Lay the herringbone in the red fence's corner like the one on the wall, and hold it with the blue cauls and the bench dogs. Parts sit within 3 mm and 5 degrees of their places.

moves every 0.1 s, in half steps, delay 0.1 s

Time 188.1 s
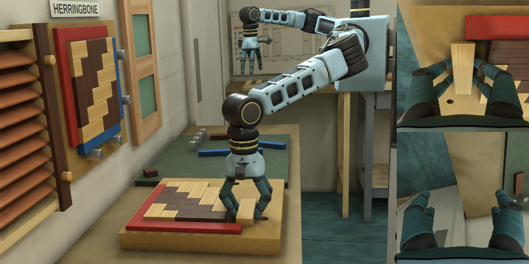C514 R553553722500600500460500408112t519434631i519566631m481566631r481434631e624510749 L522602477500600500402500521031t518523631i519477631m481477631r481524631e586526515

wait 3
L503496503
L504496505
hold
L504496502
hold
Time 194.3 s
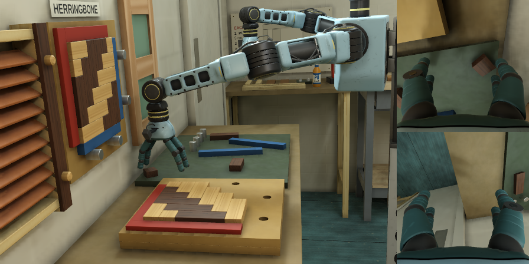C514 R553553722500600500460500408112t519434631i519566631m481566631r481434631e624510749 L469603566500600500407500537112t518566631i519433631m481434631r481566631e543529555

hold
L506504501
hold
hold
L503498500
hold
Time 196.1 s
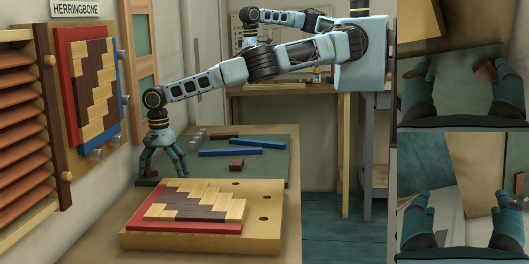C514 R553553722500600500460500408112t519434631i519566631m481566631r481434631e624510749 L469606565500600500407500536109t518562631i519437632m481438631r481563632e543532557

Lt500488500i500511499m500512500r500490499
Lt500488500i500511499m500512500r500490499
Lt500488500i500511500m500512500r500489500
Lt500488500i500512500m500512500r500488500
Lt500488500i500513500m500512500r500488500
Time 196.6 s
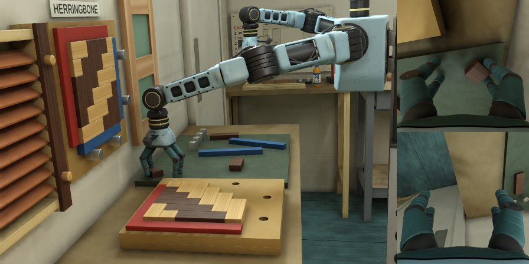C514 R553553722500600500460500408112t519434631i519566631m481566631r481434631e624510749 L469606566500600500407500536071t518542631i519455631m481457631r481546631e543532557

Lt500488500i500512500m500512500r500488500
Lt500488500i500512500m500512500r500488500
Lt500488500i500512500m500512500r500488500
Lt500488500i500512500m500512500r500488500
Lt500489500i500512500m500512500r500488500
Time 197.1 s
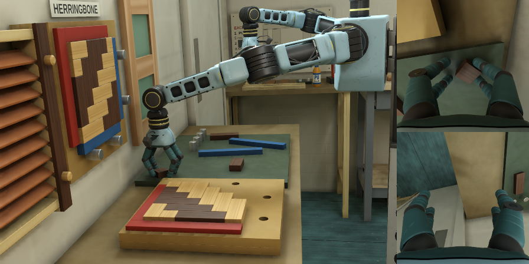C514 R553553722500600500460500408112t519434631i519566631m481566631r481434631e624510749 L469606566500600500407500536034t518523631i519473631m481474631r481529631e543532557

Lt500494500i500511500m500505500r500488500
Lt500497500i500505500m500505500r500494500
Li500505500m500501500r500494500
Lt500496498i500504498m500506498r500497498
Lt500493498i500508497m500510497r500492497
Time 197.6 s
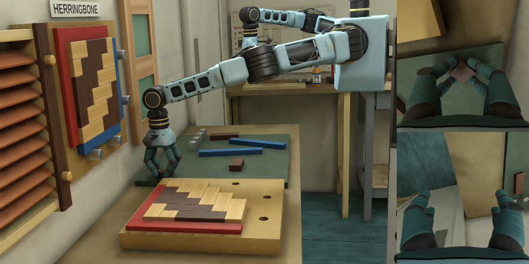C514 R553553722500600500460500408112t519434631i519566631m481566631r481434631e624510749 L469606566500600500407500536015t518515631i519484631m481482632r481517632e543532557

Lt500494498
Lm500509497
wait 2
L504462499500496500500
L511428494500492500500
L529410472500480500500
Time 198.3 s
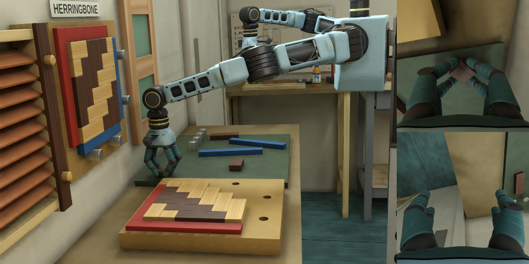C514 R553553722500600500460500408112t519434631i519566631m481566631r481434631e624510749 L469606566501600500407500536011t519513631i519485630m481483631r481516631e543531556

L551420446500470500500t500495498i500507498m500509497r500492497
L574448420500462500500t500494498i500508497m500511496r500490497
L586474406500460500500i500509497m500512496r500489496
L592492398502460499500t499494497i500509496m500513495
L594498396502458499500
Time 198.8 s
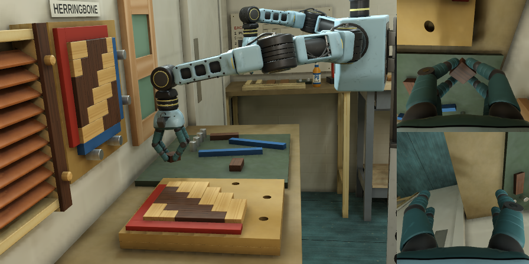C514 R553553722500600500460500408112t519434631i519566631m481566631r481434631e624510749 L479591554499600500401499516010t519512630i519486630m481484631r481516631e553524537

L594500396500458497500
L594500396499458498500r500489496
L594498396499460498500
L595498395499460498500e598518452
L595498395500460497500e595526462
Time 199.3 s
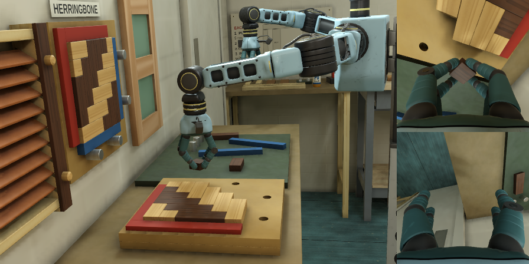C514 R553553722500600500460500408112t519434631i519566631m481566631r481434631e624510749 L498591532499600500401499486010t519512630i519486630m481484631r481516631e574526520

L595500398502458499500
L594500399502458499500
L592500401499460498500
L581498409499464498500
L570498424499470498500
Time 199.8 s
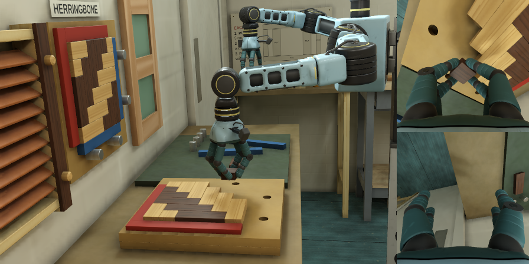C514 R553553722500600500460500408112t519434631i519566631m481566631r481434631e624510749 L517591510500600501410500457010t519512630i519486630m481484631r481516631e594531513

L545498451499480498500
hold
hold
hold
hold
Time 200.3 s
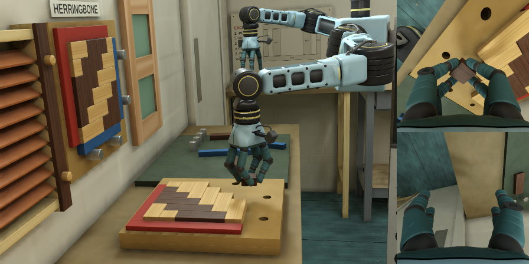C514 R553553722500600500460500408112t519434631i519566631m481566631r481434631e624510749 L526591499500600500417500444010t519512630i519486630m481484631r481516631e602531512

hold
L504522502e498510501
L504544502500502503500
L503556500
L501550502
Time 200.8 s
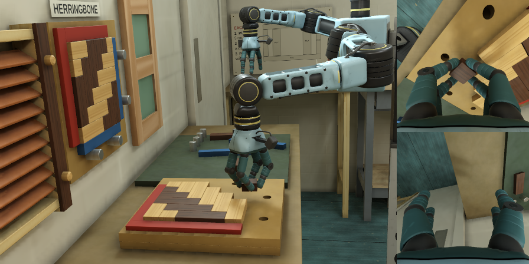C514 R553553722500600500460500408112t519434631i519566631m481566631r481434631e624510749 L526596499500600500417500445010t519512630i519486630m481484631r481516631e602532512

L503532500t500495498i501508497r501488495
hold
L503504500
hold
hold
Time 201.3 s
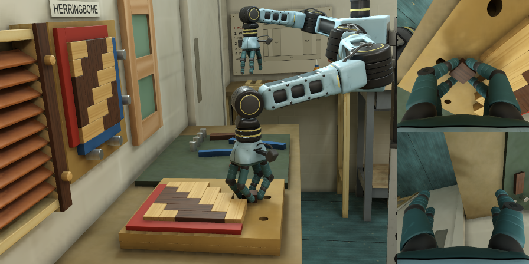C514 R553553722500600500460500408112t519434631i519566631m481566631r481434631e624510749 L526602499499600500416499445010t519512630i519486630m481484631r481516630e601532513

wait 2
Lt499496499i501506498m501510496r501491497
Lt500499500i500502500m500503499r500497499
Lt500501500i500499500m500499500r500501500
L503498503497500503500t500503500i500497500m500497500r500503500
L504496502492500512500t500503500i500496500m500496500r500503500
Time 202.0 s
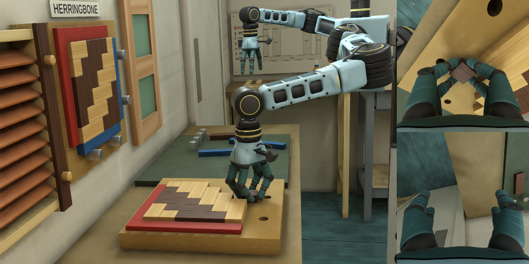C514 R553553722500600500460500408112t519434631i519566631m481566631r481434631e624510749 L526602499499600500416499445012t519513630i519485630m481483631r481517631e601532513

L504492502483500524500m500497500
L507488502478500533500i500499500
L508486504474500538500t500503500i500499500e575510504
L508488504474500538500t500504500i500498500e576516508
L503488503477500539500r500501500e567514510
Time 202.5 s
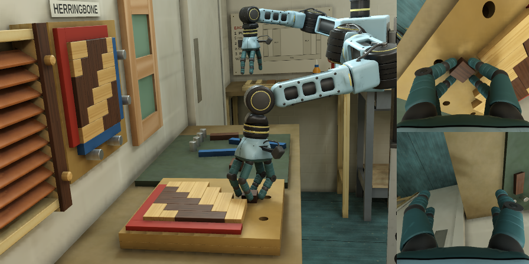C514 R553553722500600500460500408112t519434631i519566631m481566631r481434631e624510749 L527601499483598488418479446019t519517630i519482630m481479631r481520631e611533513

L487492493484500528500e528510506
L471496483t499501501i500499501
L463498476i500499501
L465498479
L479498486
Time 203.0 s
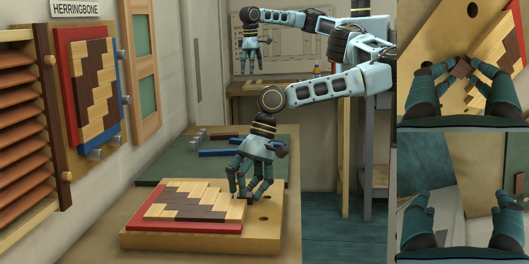C514 R553553722500600500460500408112t519434631i519566631m481566631r481434631e624510749 L522599497466591478424460450025t518521631i519480631m481479631r481521631e616535513

hold
hold
hold
Li500502499
Lm500502500
L504498502t500510500i500492499m500491500r500510500
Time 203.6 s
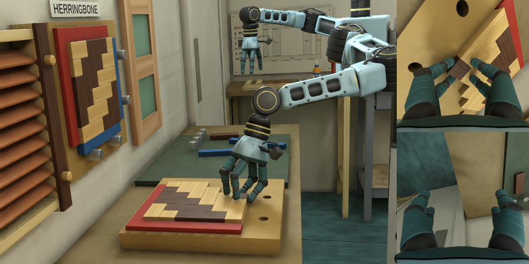C514 R553553722500600500460500408112t519434631i519566631m481566631r481434631e624510749 L520599495466591478424460450027t518521631i519478631m481478631r481521631e613535513

L509496505i500490499m500490500
L513484516499500498500i500490499m500490500
L511460532500504497500i500496500m500497500
L509450559499510493500i500500501r500501500e502492499
L507464592499522486500m500501500e488490497
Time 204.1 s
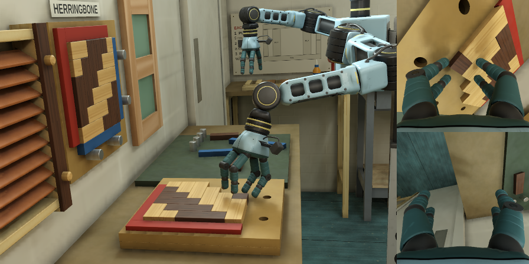C514 R553553722500600500460500408112t519434631i519566631m481566631r481434631e624510749 L521595498467592478423460451047t518531631i519468631m481468631r481530631e615534513

L506484616499530480500e469492497
L506498629501536476500i500501500e456492497
L507502633503538475500
L508504635503538475500
L508504635504538476500
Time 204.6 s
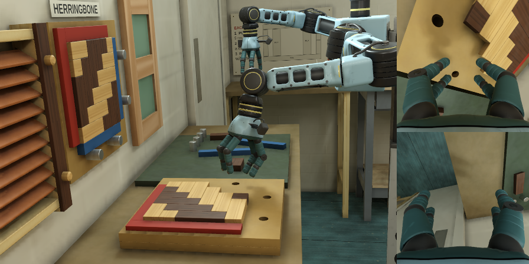C514 R553553722500600500460500408112t519434631i519566631m481566631r481434631e624510749 L522593523476596484409472470045t518531631i519469631m481469631r481530631e610532512

L508504635504540476500e426492503
L508504635505540478500
L508504635508540478500
L508504635509540480500
L507504633509538480500
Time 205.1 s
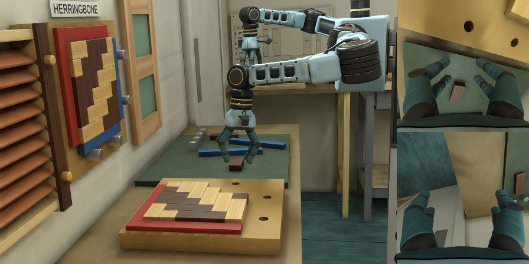C514 R553553722500600500460500408112t519434631i519566631m481566631r481434631e624510749 L523594551489599492401489497045t518531631i519469631m481469631r481530631e594529513

L508504625509536482500
L508504612510532484500
L506502585508526488500
L505500547
hold
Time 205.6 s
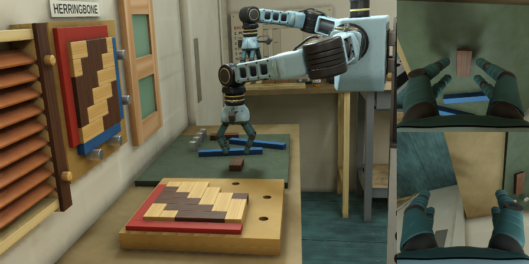C514 R553553722500600500460500408112t519434631i519566631m481566631r481434631e624510749 L524595575500600499402500520045t518531631i519469631m481469631r481530631e576527519

hold
L503500500
hold
L501504502
L500526500
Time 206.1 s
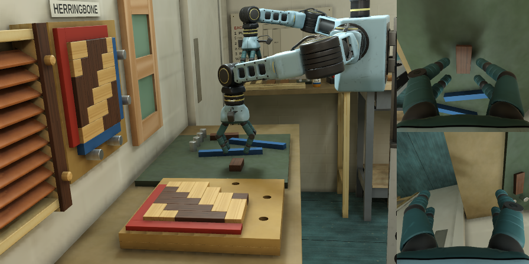C514 R553553722500600500460500408112t519434631i519566631m481566631r481434631e624510749 L524595576500600500402500521045t518531631i519469631m481469631r481530631e575526520

L500550500501502502500
L502564499
L502558499
L502538499
hold
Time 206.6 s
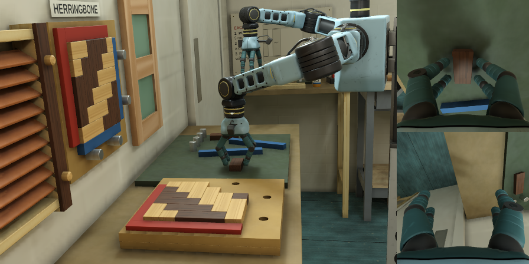C514 R553553722500600500460500408112t519434631i519566631m481566631r481434631e624510749 L524605576500600500402500522045t518531631i519469631m481469631r481530631e573527521

hold
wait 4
L500500500
hold
hold
hold
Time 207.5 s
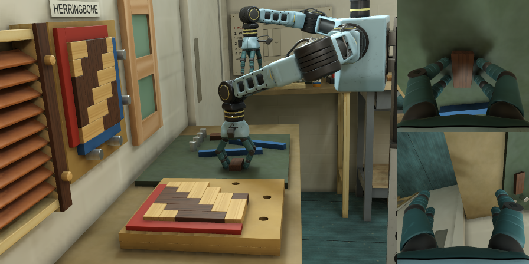C514 R553553722500600500460500408112t519434631i519566631m481566631r481434631e624510749 L524607576500600500402500522045t518531631i519469631m481469631r481530631e572527521

Lt500495500i500505500m500505500r500495500
hold
Lt500495500i500505500m500505500r500495500
L503498500500502500500t500495500i500505500m500506500r500495500
Lt500497499i500505499m500505499r500496499
L503494500t500494498i500510497m500509497r500491498
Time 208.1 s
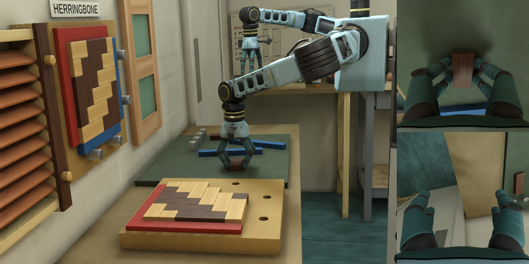C514 R553553722500600500460500408112t519434631i519566631m481566631r481434631e624510749 L524607576500600500403500522034t518525631i519475631m481475631r481525631e572527521

L503468500500504500500t500491497i500514496m500514496r500487496
L502440499500508500500m500513496
L502426490500520500500
L502428480500532500500
L501446460500542500500
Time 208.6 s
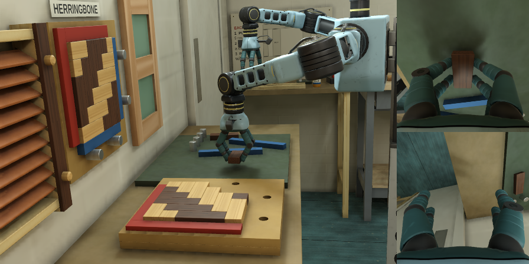C514 R553553722500600500460500408112t519434631i519566631m481566631r481434631e624510749 L524599575500600500404500527031t518523630i519476631m481476631r481523630e574527520

L499462444500546500500
L497480433499546498500e540510483
L498490430500546500500e540510486
L498496427500546500500e538512487
L498498427498546501500e537506488
